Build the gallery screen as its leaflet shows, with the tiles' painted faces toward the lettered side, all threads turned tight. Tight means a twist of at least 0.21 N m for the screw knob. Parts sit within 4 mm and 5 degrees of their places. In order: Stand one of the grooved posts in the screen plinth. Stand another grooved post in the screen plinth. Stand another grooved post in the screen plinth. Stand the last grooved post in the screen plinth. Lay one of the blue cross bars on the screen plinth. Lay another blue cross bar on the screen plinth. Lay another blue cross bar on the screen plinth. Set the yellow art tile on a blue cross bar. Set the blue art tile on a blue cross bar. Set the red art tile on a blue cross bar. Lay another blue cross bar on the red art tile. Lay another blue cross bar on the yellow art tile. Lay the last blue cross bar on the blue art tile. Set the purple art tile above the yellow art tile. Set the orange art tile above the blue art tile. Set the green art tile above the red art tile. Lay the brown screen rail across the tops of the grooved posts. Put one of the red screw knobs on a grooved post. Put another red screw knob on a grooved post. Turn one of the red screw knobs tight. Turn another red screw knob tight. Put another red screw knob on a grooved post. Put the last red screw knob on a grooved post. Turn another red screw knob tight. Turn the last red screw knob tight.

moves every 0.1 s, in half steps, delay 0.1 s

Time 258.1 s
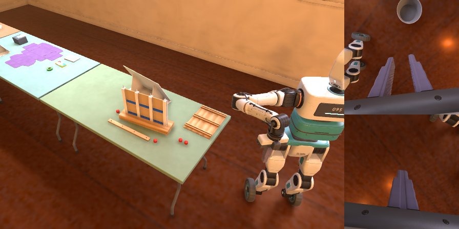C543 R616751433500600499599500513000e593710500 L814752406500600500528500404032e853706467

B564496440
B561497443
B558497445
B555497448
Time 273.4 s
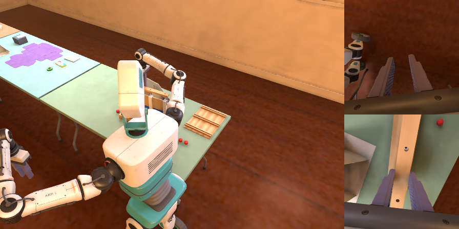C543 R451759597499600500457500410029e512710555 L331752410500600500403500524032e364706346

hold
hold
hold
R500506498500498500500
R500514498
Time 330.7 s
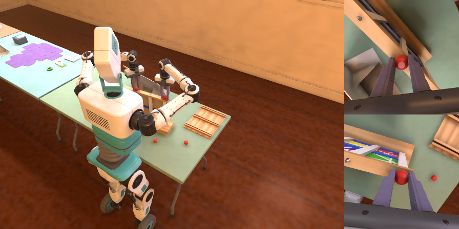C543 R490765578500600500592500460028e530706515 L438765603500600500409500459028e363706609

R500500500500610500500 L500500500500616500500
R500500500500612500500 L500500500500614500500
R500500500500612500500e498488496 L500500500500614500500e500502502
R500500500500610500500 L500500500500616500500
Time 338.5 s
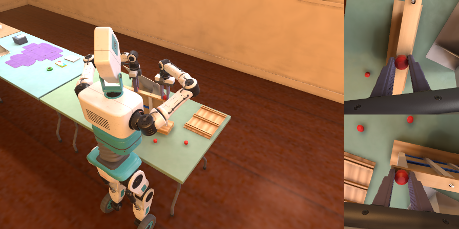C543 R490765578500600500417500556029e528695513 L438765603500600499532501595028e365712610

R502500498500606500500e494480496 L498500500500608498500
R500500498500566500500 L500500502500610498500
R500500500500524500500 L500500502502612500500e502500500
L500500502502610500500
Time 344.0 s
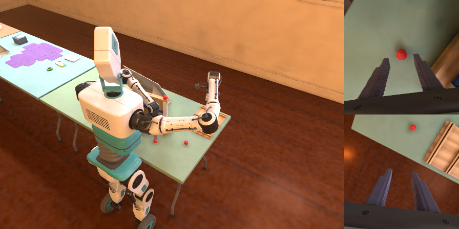C543 R558752521500600500526500596042e545700449 L472824543499600500475500597053e422729592

hold
hold
L500516502
L500534502
L500550500500500498500
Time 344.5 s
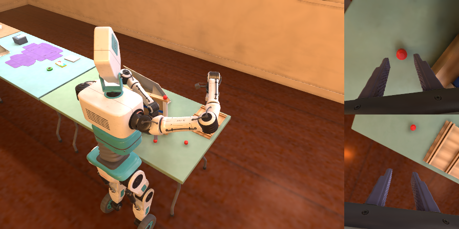C543 R558752521500600500526500596042e545700449 L472825543500600500475500597053e422730592

L500558500
L500550500
L500534500
L500516500
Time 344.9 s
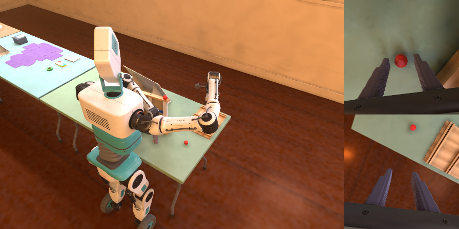C543 R558752521500600500526500596042e545700449 L472836543500600500475500597053e422737590

hold
hold
L500500500500500500460
L500500500502500500460
L500500500500500500460
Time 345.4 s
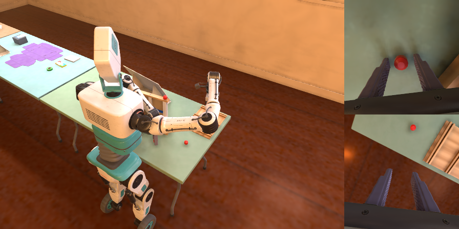C543 R558752521500600500526500596042e545700449 L472838543500600500475500597053e422739590

L500500500500500500500
L500500500500500500460
L500500500500500500472
hold
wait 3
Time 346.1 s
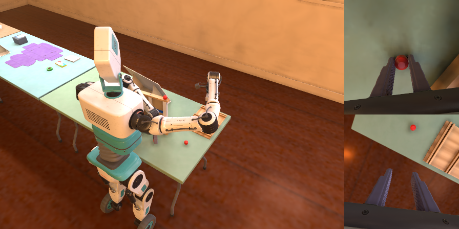C543 R558752521500600500526500596042e545700449 L472838543500600500475500597028e422739590

R498508502500490500511 L500490500
R494518506500478500500 L500478500
R486534510500458500500 L500458500500494500500e502470508
R480548512500440500500 L500438498500488500500e502458510
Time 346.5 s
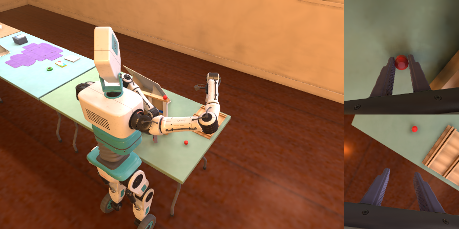C543 R556756522500600500509500600053e545701449 L472833543501600500473500596028e422735591

R476560513500424500500 L500418500500478502500e498452512
R472568517500414500500 L500406500500468502500
R470572519502410500500 L500400500500460502500
R470572519502408500500e506516514 L498398500500456500500
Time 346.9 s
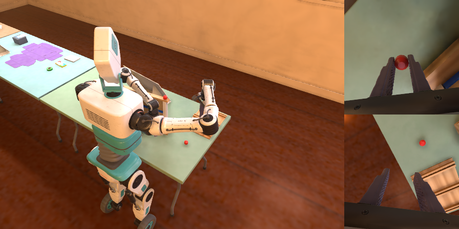C543 R551768525500600499456500590053e546704450 L472816543500600500456500590028e421727593

R472570517500408500500e506512516 L498398500500456500500
R472570517500410500500e506512520 L500398500500456502500
R470572517500410500500e506514522 L498402504498456502500
R472572517500408500500e505514526 L492406510498454500500
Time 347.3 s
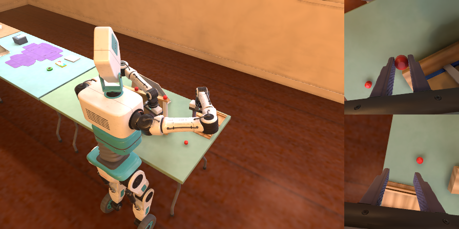C543 R545784529500600499409500541053e547707454 L472793543500600501428500570028e419715595

R470570519502408500500e505518526 L479418526500454500500
R472570519502410500500e505520528 L465432541500456502500
R472570517500410500500e503516538 L453448555500456502500
R472570517500410500500e503520536 L445458567500456500500
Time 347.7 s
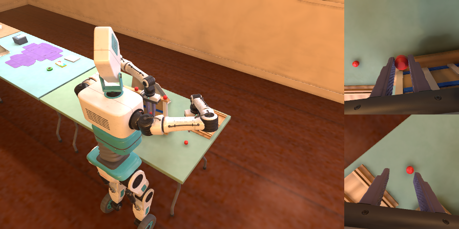C543 R537802534500600499407500464053e549712464 L465775552500600500407500537028e408704601

R472570519502410500500e501520540 L440460573500456500500
R472570517502410500500 L438460575500456502500
R474564515500418500500 L438462575500454502500
R478552514500430500500 L440460573500454502500e410480512
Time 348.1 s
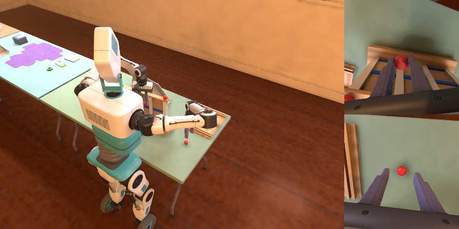C543 R532816537500600499443499418053e549715471 L453767566501600500400501507028e392701606

R484536510502452500500 L438460573500456502500e410482506
R490522506502472500500 L438460573502456502500e414490502
R496510502500486500500 L440460573502456502500e418490496
L440460575500456502500
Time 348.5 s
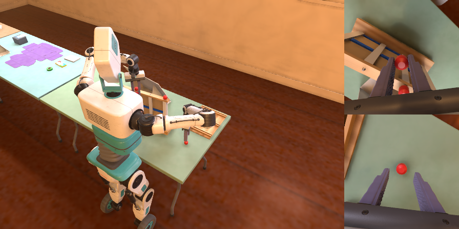C543 R529823539500600500474500404053e548719477 L438757584500600500405500469028e367697608

L438460575500456502500
L438462573502456502500
L440460573502454500500
L440462573502454500500
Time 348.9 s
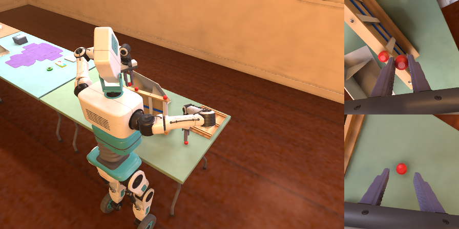C543 R529823539500600500474500404053e548719477 L424748601500600500421500438028e351698605

L444472569502456502500
L451486561500456502500
L463506545500460502500
L477524528502466502500
